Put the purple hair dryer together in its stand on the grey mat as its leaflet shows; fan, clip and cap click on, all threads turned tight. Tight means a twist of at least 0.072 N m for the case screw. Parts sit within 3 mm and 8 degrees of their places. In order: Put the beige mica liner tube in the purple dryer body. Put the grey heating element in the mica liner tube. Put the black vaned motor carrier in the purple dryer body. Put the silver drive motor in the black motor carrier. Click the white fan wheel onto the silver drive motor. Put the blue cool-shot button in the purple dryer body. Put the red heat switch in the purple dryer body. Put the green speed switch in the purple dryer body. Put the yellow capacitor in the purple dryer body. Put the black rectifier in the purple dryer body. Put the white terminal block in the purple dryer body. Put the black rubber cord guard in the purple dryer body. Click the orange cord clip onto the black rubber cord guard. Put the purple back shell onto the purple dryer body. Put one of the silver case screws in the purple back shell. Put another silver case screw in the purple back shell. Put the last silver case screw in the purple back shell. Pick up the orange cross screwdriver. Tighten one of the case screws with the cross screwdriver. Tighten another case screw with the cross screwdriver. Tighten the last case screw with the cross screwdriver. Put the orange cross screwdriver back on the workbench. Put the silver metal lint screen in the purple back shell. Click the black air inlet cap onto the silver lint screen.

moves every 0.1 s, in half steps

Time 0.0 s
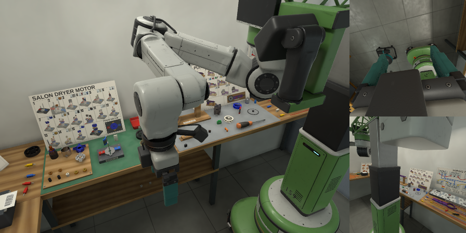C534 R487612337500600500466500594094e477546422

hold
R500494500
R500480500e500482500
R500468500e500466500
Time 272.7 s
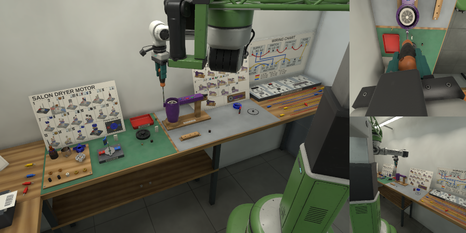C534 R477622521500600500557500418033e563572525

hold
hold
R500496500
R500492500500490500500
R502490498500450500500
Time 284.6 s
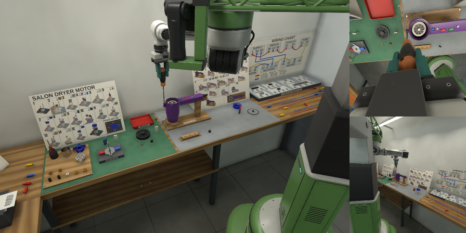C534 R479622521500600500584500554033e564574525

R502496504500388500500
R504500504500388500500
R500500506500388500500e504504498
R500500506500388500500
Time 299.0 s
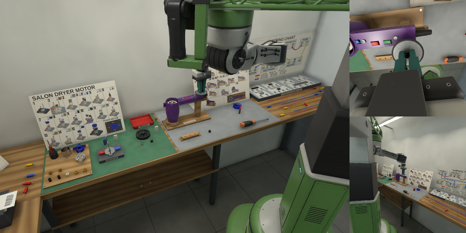C534 R528653535500600500589500545010e607588495

R392490476500506500500
R392492476500506500500
R392496476500506500500
R392500476
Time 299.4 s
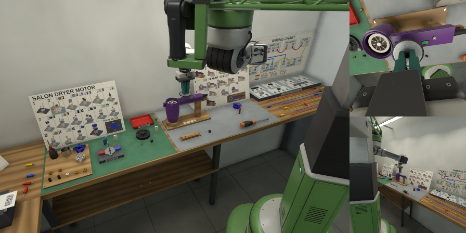C534 R506652530501600500591500541010e591591508

R396504478500504502500e413514548
R418510482500504502500
R444514487
R472516495500502500500
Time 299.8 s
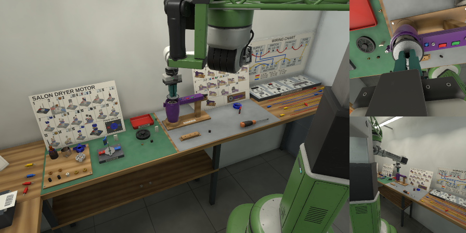C534 R490654526500600500592500539010e576594516

R490516498
R500510500
hold
hold
hold
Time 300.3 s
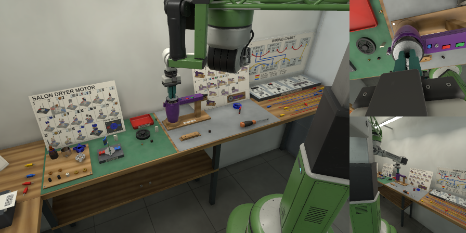C534 R490656526500600500592500538010e575596516

R500508500
R502518500
R502520500
R500516500
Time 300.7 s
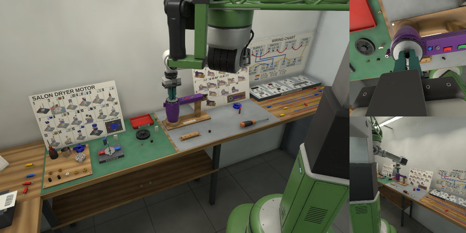C534 R490659526500600500592500538010e575598515

R500514500502500502500
R500512500
R500508500500500500500
hold
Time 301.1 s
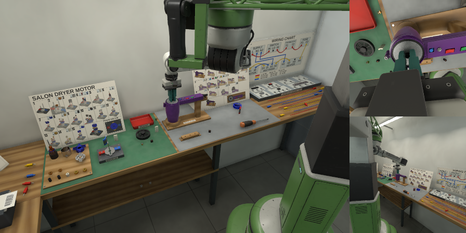C534 R490661526500600500592500538010e575599515

hold
R500492500
R500480500
R500474500
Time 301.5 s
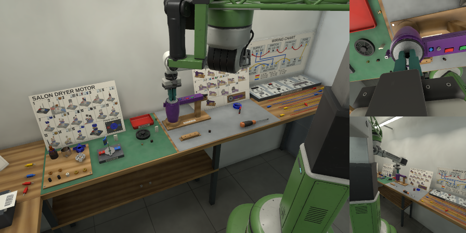C534 R490659526500600500592500538010e575598515

R500480500
R500494500
R500504500
R500506500
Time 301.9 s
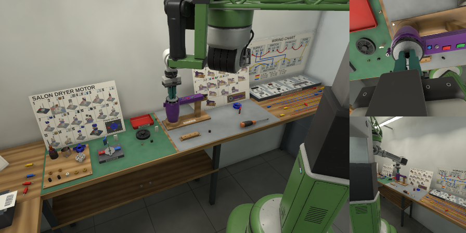C534 R490657526500600500592500538010e575597515

hold
hold
R500504498492500496500
R500510498486500494500
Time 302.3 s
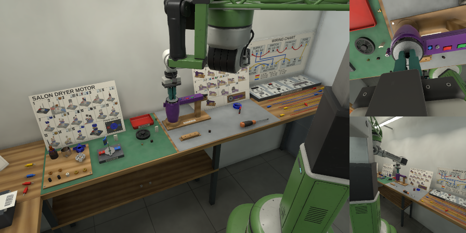C534 R490658526502600496592500538010e574597515

R500512498490500496500e488496506
R500512500
R500512500
R500512500
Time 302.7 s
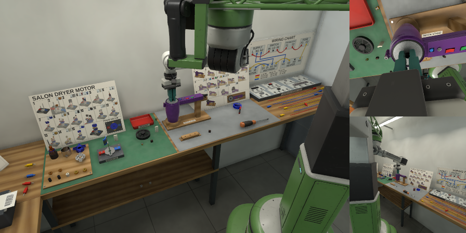C534 R490661526503600493592500538010e573597516

hold
hold
R500502500500500500510
R500502500500500500507
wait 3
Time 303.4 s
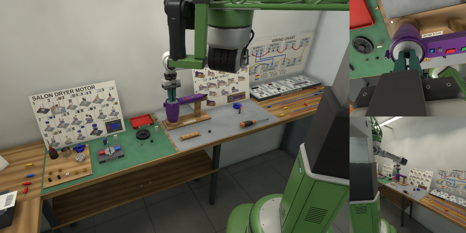C534 R490661526503600493592500538016e573598516

hold
R500498500
R500486500
R498472498
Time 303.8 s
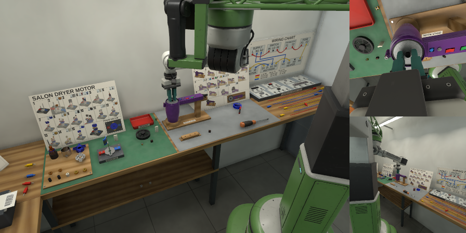C534 R490660526503600494592500538017e573598516

R480466486500498500500
R455468473500494500521
R431482459502490500500
R415498452502488502500
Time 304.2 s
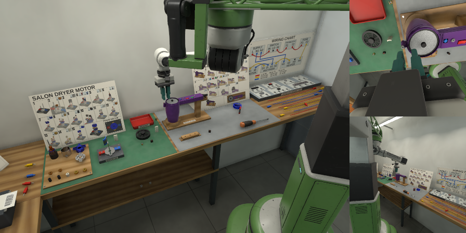C534 R479655520503600495590500543017e566596519

R409516446502488502500e412512518
R409530446504488502500
R415542450504486502500
R419554452502486502500
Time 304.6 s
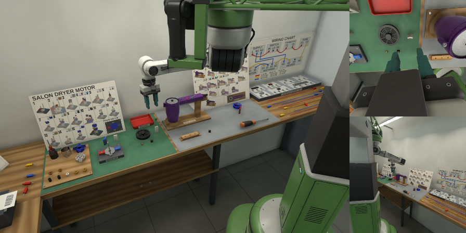C534 R460662509502600497586500551038e546600522

R429568457502488502500
R439580463504488504500e438538483
R453590473504488504500e454538479
R468594483502488504500e466540477
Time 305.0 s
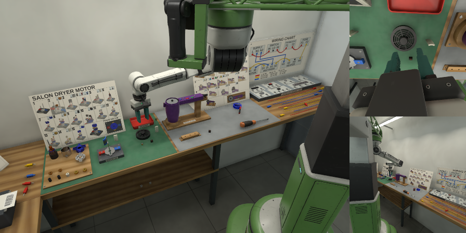C534 R448679502501600499581500559038e532608518

R482580490502490502500
R492558496502492502500
R498530500
hold
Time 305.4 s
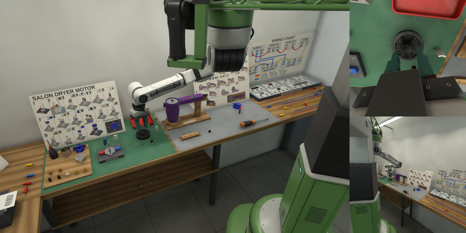C534 R446690501500600500578500562038e529613515

hold
R500500500
hold
R500512500
R500532500
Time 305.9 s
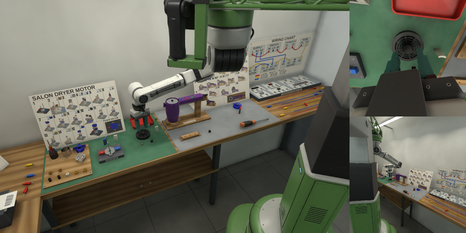C534 R446691501500600500578500562038e529614514

R500542498
R502536498
R502522500
hold
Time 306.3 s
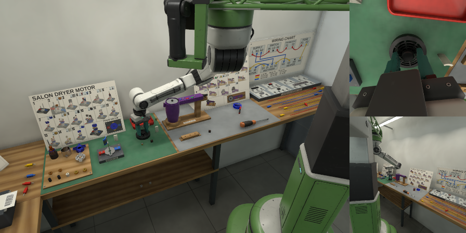C534 R447698501500600500578500562038e529618512

hold
R500498500500500502462
hold
hold
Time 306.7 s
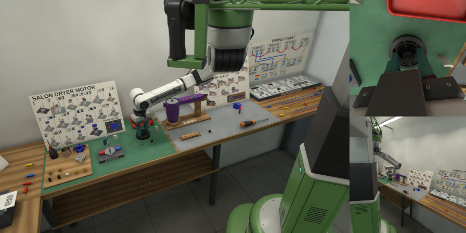C534 R447698501499600500578501562038e529618512

R500500500
hold
hold
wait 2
R500470500500502500500e498482512
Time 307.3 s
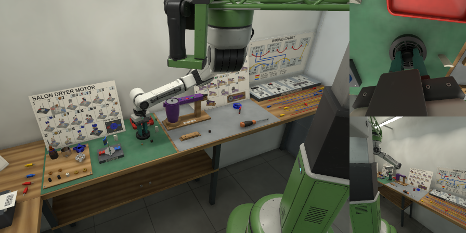C534 R447698501499600500578501562024e529618512

R500438500500504500500
R502410502500508500500
R504396502500510498500
R514390508500512498500e517454526
